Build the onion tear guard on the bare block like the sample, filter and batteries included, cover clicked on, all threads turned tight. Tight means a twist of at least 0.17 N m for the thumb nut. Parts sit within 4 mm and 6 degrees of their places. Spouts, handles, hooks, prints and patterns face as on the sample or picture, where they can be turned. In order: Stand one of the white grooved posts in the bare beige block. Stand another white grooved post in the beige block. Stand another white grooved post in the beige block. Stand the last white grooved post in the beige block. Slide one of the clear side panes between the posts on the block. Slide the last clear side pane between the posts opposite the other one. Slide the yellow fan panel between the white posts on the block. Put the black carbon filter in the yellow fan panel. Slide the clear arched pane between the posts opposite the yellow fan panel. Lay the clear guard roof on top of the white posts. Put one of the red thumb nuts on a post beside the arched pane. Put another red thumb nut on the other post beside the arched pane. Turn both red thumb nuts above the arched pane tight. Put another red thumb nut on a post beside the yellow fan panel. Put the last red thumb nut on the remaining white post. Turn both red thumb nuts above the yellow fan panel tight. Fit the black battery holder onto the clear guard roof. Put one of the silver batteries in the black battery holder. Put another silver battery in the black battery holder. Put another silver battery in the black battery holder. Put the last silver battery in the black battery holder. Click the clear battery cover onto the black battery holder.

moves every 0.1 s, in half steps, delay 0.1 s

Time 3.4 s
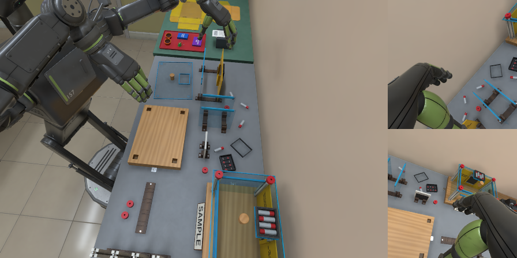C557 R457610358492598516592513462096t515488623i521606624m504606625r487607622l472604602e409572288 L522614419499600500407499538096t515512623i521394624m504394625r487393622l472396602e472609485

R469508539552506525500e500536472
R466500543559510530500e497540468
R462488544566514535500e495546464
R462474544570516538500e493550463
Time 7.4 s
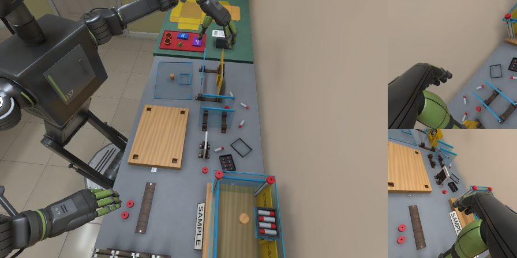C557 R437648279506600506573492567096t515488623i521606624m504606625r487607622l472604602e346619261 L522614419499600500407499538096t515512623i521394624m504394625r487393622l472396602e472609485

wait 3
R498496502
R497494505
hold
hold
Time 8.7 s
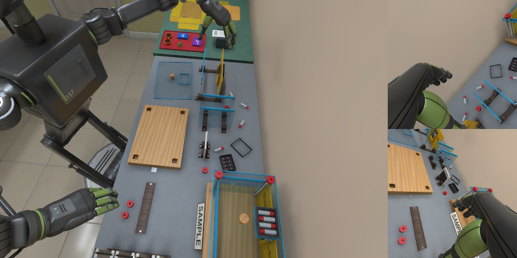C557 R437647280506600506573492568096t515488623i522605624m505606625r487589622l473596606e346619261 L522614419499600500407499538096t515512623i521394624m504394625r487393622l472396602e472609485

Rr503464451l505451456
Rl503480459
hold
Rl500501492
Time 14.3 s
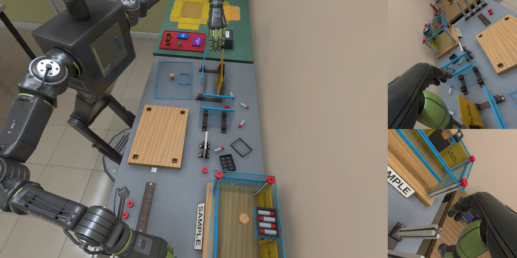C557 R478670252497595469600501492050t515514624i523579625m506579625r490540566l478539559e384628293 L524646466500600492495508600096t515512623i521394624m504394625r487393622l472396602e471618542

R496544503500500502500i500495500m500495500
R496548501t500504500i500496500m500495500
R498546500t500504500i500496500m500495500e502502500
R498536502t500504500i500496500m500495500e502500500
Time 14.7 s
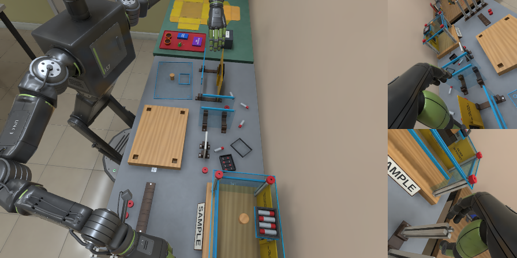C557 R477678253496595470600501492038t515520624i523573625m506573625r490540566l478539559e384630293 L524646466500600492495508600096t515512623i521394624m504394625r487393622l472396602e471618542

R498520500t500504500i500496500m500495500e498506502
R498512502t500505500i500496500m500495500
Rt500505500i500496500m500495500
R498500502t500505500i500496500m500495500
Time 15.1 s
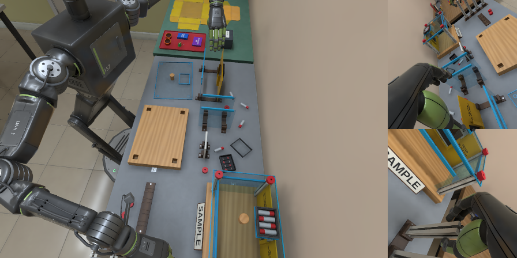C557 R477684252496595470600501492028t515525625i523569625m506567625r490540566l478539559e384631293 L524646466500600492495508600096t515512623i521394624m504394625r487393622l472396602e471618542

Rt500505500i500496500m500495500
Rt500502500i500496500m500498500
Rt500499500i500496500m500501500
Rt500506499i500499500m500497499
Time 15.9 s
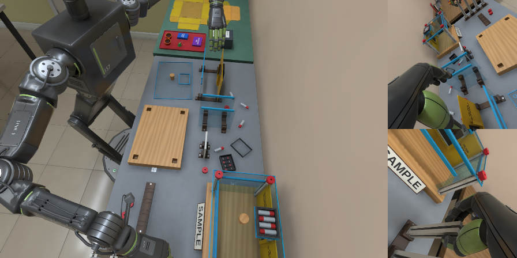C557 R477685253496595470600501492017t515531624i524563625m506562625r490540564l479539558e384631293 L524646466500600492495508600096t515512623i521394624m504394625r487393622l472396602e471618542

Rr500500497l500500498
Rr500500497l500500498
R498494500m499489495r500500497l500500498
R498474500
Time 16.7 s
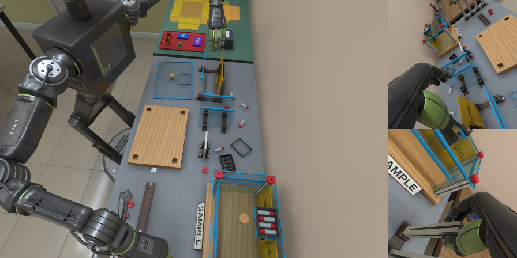C557 R477677253496595470600501493016t515531624i524563625m507562625r491541558l479540553e384629293 L524646466500600492495508600096t515512623i521394624m504394625r487393622l472396602e471618542

R509470588506474499500
R509480604506470499500
R508488610506470499500m499490496r500501499
R508496612508470499500
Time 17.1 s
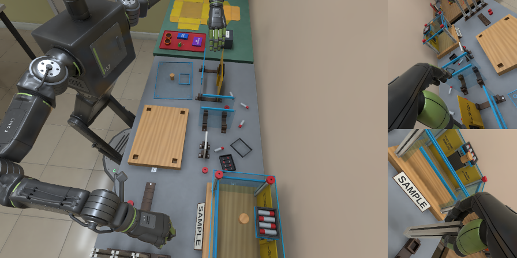C557 R479671270502596472599501510016t515531624i524563625m507562625r490542557l478541551e381627293 L524646466500600492495508600096t515512623i521394624m504394625r487393622l472396602e471618542

R510496610508468499500
R511496607506468501500
R512498609506468501500
R510498610508470499500e520506499
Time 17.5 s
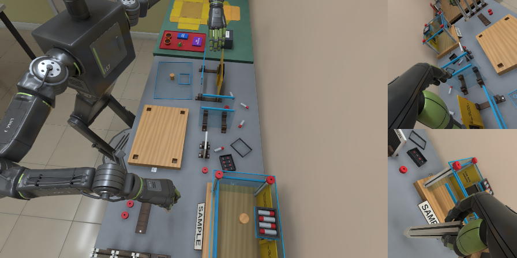C557 R482670293508597478595500533016t515531624i524563625m506562625r490542556l478541551e381628293 L524646466500600492495508600096t515512623i521394624m504394625r487393622l472396602e471618542

R510498610508470499500e524506499
R510496610508470499500
R510498610506468499500
R510496610506468499500
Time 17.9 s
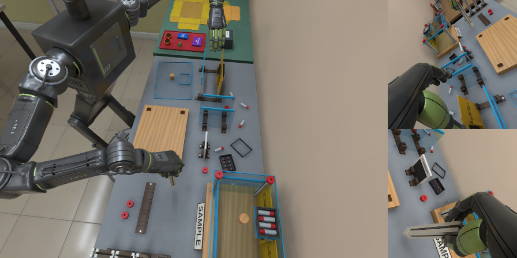C557 R485670317513598485585497553016t515531624i524563625m506562625r490542556l478541551e386630293 L524646466500600492495508600096t515512623i521394624m504394625r487393622l472396602e471618542

R512496609508470499500
R512498609508470499500
R510498610506468499500
R509496608506468499500
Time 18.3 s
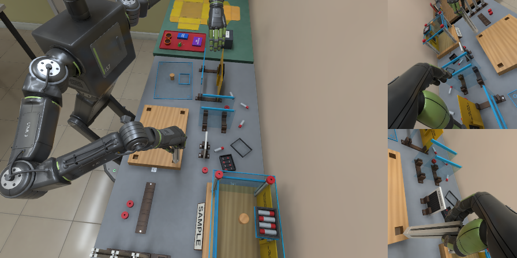C557 R488670341516598493570494571016t515531624i524563625m506562625r490542556l478541551e397635294 L524646466500600492495508600096t515512623i521394624m504394625r487393622l472396602e471618542

R511496607508470499500
R509498608508470501500e577522527
R509498608506470499500e577520531
R511496607506470499500e578518535
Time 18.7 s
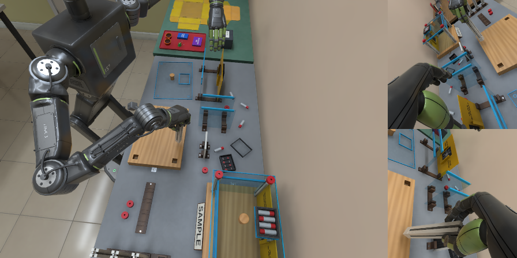C557 R490670365516599501552490585016t515531624i524563625m506562625r490542556l478541551e413641299 L524646466500600492495508600096t515512623i521394624m504394625r487393622l472396602e471618542

R511498607506468499500
R511500605508468499500
R509504606508470499500
R508510600506472499500
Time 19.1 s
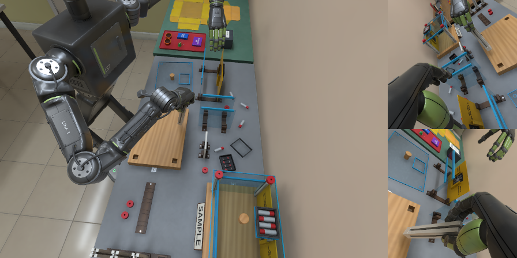C557 R493670389516598509531487594016t515531624i524563625m506562625r490542556l478541551e430645308 L524646466500600492495508600096t515512623i521394624m504394625r487393622l472396602e471618542

R509516588506474499500
R504522558506482499500
R500522530504490497500
R497514508
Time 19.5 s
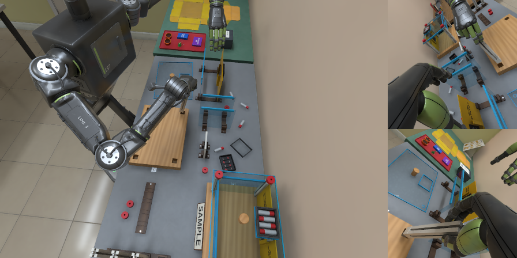C557 R495674408513598516513483598016t515531624i524563625m506562625r490542556l478541551e441649320 L524646467500600491495509600096t515512623i521394624m504394625r487393622l472396602e471618542

hold
R498498498
hold
hold
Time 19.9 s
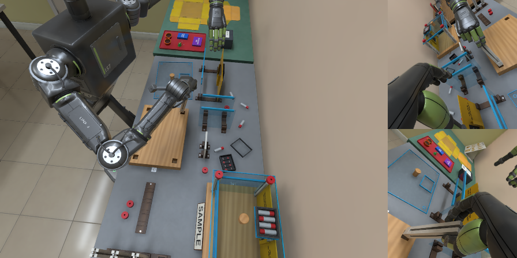C557 R495676409514598516511482598016t515531624i524563625m506562625r490542556l478541551e441651321 L524646466500600492495509600096t515512623i521394624m504394625r487393622l472396602e471618542

hold
hold
R495496497500498500500
hold
R498498498500500500500
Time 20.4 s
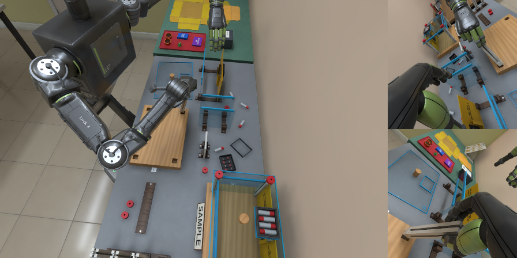C557 R495676409514598516510482598016t515531624i524563625m506562625r490542556l478541551e441651321 L524646466500600491495509600096t515512623i521394624m504394625r487393622l472396602e471618542

hold
hold
R500506498502496500500
R502514498502492500500
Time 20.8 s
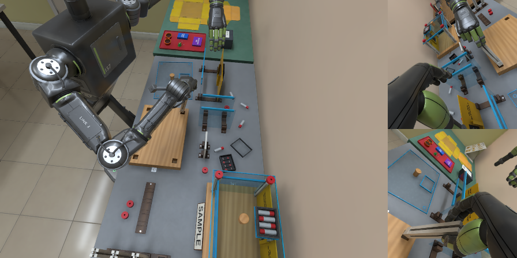C557 R495676409514598516510482598016t515531624i524563625m506562625r490542556l478541551e442651321 L524646466500600491495509600096t515512623i521394624m504394625r487393622l472396602e471618542

R500514500502494500500
R498510498
R499504494
R503500492
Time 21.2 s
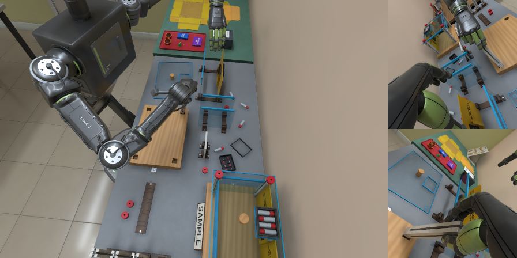C557 R496679409513598518507481598016t515531624i524563625m506562625r490542556l478541551e441652322 L524646466500600491495509600096t515512623i521394624m504394625r487393622l472396602e471618542

R505498491
R501498494498498498500
R488496512488498490500
R470494533477500481500
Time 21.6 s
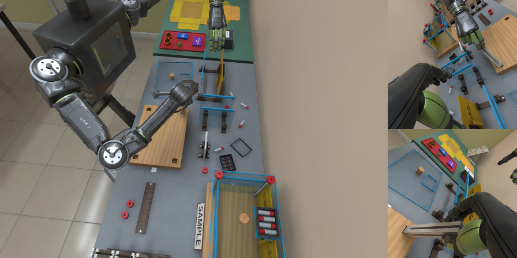C557 R497679407514598517506482598016t515531624i524563625m506562625r490542556l478541551e441652321 L524646466500600492495508600096t515512623i521394624m504394625r487393622l472396602e471618542

R462494544473500478500
R462498542475500477500e531476520
R475500526484500486500
hold
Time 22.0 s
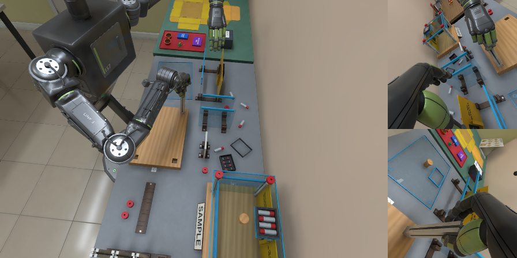C557 R491679415528596500504498600016t515531624i524563625m506562625r490542556l478541551e446648324 L524646466500600491495509600096t515512623i521394624m504394625r487393622l472396602e471618542

hold
hold
Rt503519494i498490497r500501500
hold
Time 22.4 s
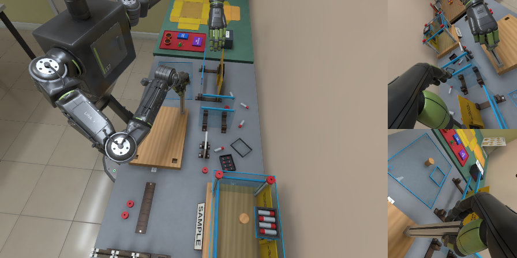C557 R490679415530595498504501600016t515531624i524563625m506562625r490542556l478541551e447647325 L524646466500600492495508600096t515512623i521394624m504394625r487393622l472396602e472618542

R494500501500502498500t504528489i498486495m499485493
R492500501t504532486i498484494m499484492
R492502501497502496500t504533486m499483492
R494508501i497484494
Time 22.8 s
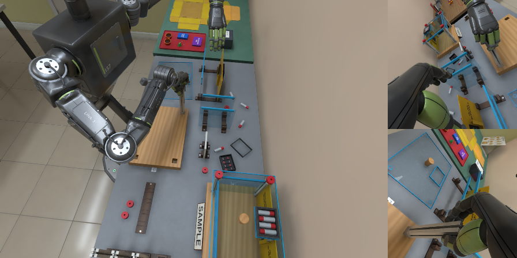C557 R489679416531595497505501600015t516531624i524562625m506561625r490543556l478541551e447648325 L524646466500600491495509600096t515512623i521394624m504394625r487393622l472396602e471618542

R494514501
R496516499
R498518498
R498518498
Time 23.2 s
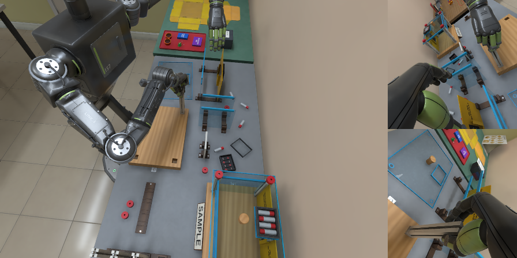C557 R489681416532595496506502600015t515531624i523562625m505561625r490543556l478541551e446649325 L524646466500600491495509600096t515512623i521394624m504394625r487393622l472396602e471618542

R498518498
R498518498
R498520498
R498522498
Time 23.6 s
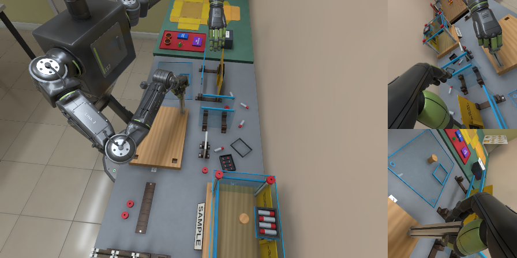C557 R489684416532595497506502600015t515531624i523562625m505561625r490543556l478541551e446650325 L524646466500600491495509600096t515512623i521394624m504394625r487393622l472396602e471618542

R495524497
Rt504533485i499485495m500484493
hold
hold
R495516497t502518495i499492498m500492497
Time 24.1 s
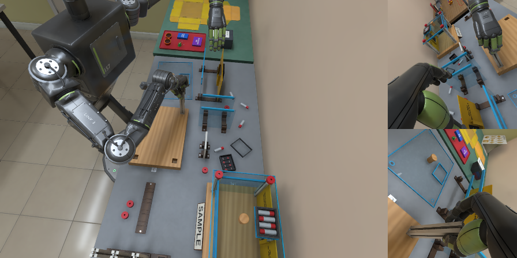C557 R489684416533594497506501600015t514531624i523562625m505561625r490543556l478541551e445651325 L524646466500600491495509600096t515512623i521394624m504394625r487393622l472396602e472618542

R495510497t500500501i499500500m500499500
R498506498t500498500i499502500m500502500
R498502498t500497500i500504500m500504500
Rt501493499i500508500m500508500r500499502l500499501
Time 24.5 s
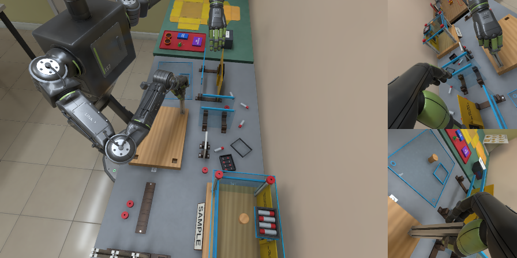C557 R489685416532595496506502600020t514528625i523564625m505563625r490543556l478541551e445651325 L524646466500600491495509600096t515512623i521394624m504394625r487393622l472396602e472618542

R496494499i501507500m501507500r500500504l500498505
Rt501496500i501503500m501504500r500499504l500499504
Rt501500500r500497504
Rr500497504l501500502
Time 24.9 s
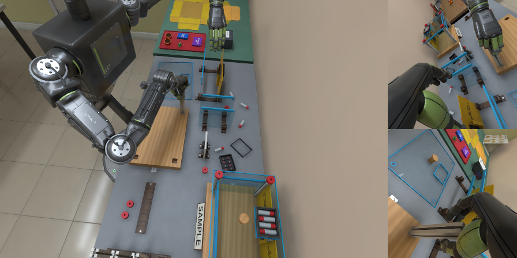C557 R489684416532595496506502600033t515522624i524570625m506570625r490542560l478540555e446651325 L524646466500600491495509600096t515512623i521394624m504394625r487393622l472396602e471618542

Rr500499505
R498494498t500494500i500507500m500507500l500500502
R498474498t500491500i500510500m500510500l500500502
R498450498
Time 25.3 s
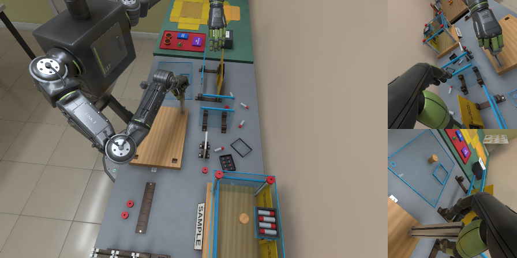C557 R489684416532595496506502600034t515522624i524572625m506572625r490540565l479540557e446650325 L524646466500600491495509600096t515512623i521394624m504394625r487393622l472396602e471618542

R498434498l500500502
R495430495500502500500t500498500
R492440469505510503500
R489456437507518505500l501499501
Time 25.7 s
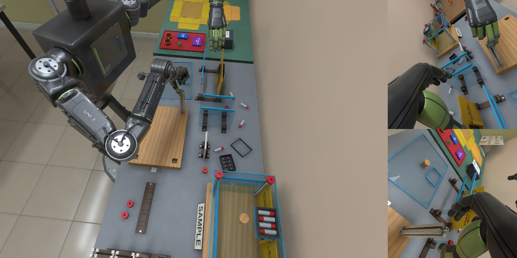C557 R489670415531595496507502600050t515514624i524580625m506580625r490540566l478540559e449644325 L524646466500600491495509600096t515512623i521394624m504394625r487393622l472396602e471618542

R485472409509524507500
R481482396509528509500
R480490388509530509500
R480494388509530509500
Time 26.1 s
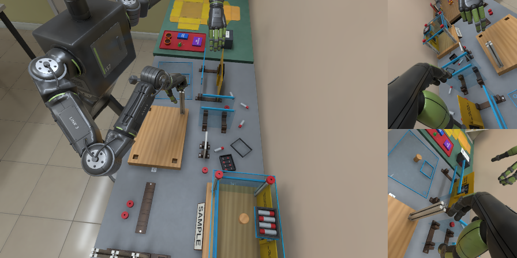C557 R486665395526597497526496596051t515514624i524580625m506580625r490540566l479539560e437642312 L524646466500600491495509600096t515512623i521394624m504394625r487393622l472396602e471618542

R482498389511528508500
R482498389511528508500
R482498387509530509500e395474458
R480498388510530511500
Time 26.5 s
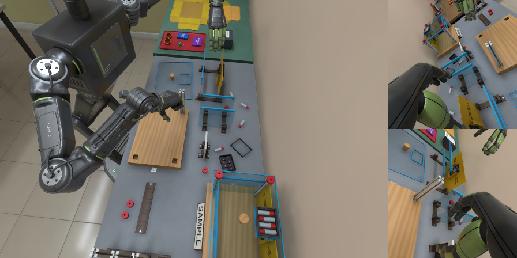C557 R482665372519598501547490588051t515514624i524580625m506580625r490540566l479539560e414640299 L524646466500600491495509600096t515512623i521394624m504394625r487393622l472396602e471618542

R480498388510530511500
R480498388509530509500
R482498387509530509500
R482498387509528509500
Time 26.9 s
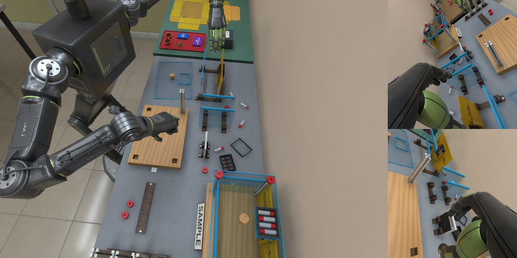C557 R478664348513599505566488574051t515514624i524580625m506580625r490540566l479539560e393633294 L524646466500600491495509600096t515512623i521394624m504394625r487393622l472396602e471618542

R482498387509528509500
R482498387509530509500
R480498388511530508500
R480498390511530508500
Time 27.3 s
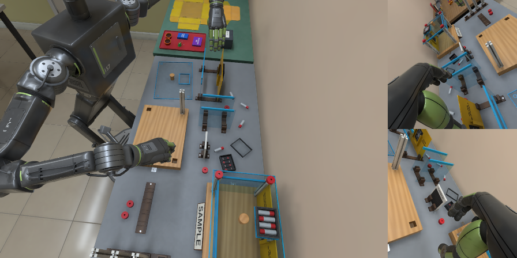C557 R474664324508599511581487557051t515514624i524580625m506580625r490540566l479539560e379627293 L524646466500600492495508600096t515512623i521394624m504394625r487393622l472396602e471618542

R480496388509530509500
R480498390510528511500
R480498390510528511500
R480498390509530509500
